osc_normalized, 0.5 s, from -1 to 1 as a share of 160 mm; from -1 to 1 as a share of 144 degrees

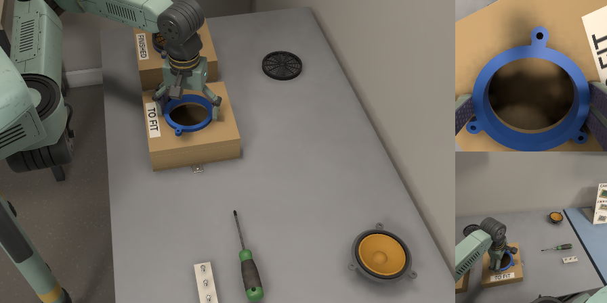R 546 -25 77, 0 0 -100, -63 78 0, 110. Base. Camera 123 -688 873, 40 50 -77, 78 -63 0

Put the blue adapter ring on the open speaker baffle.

[0.000, 0.000, 0.000, 0.000, 0.000, 0.000, -1.00, 0.000, 0.000, 0.000]
